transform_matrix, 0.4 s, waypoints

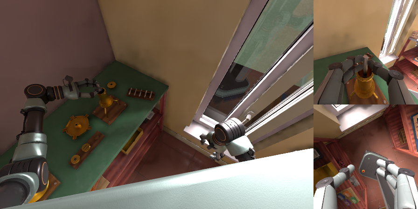R 262 -285 85, 1 -1 -100, -91 -41 0, 51, tips 0 -35 146, 12 33 146, -12 34 147. L 613 199 220, 32 -88 -36, -94 -33 -3, 10, tips 0 13 145, 12 -14 146, -12 -14 146. Base. Camera 121 -11 770, 53 -9 -84, -17 -99 0
right matrix: 0.414 -0.910 0.006 0.262 -0.910 -0.414 -0.009 -0.285 0.011 -0.002 -1.000 0.085; gripper: 0.051; thumb: 0.000 -0.035 0.146; index: 0.012 0.033 0.146; middle: -0.012 0.034 0.147
left matrix: 0.095 -0.944 0.317 0.613 -0.345 -0.330 -0.879 0.199 0.934 -0.026 -0.357 0.220; gripper: 0.010; thumb: 0.000 0.013 0.145; index: 0.012 -0.014 0.146; middle: -0.012 -0.014 0.146
base: 0.000 0.000 0.000

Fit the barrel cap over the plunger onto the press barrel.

right matrix: 0.413 -0.910 0.006 0.262 -0.910 -0.414 -0.009 -0.285 0.011 -0.002 -1.000 0.085; gripper: 0.052
left matrix: 0.164 -0.934 0.316 0.611 -0.343 -0.355 -0.870 0.204 0.925 0.034 -0.379 0.257; gripper: 0.038; thumb: 0.000 0.031 0.145; index: 0.012 -0.031 0.146; middle: -0.012 -0.030 0.146
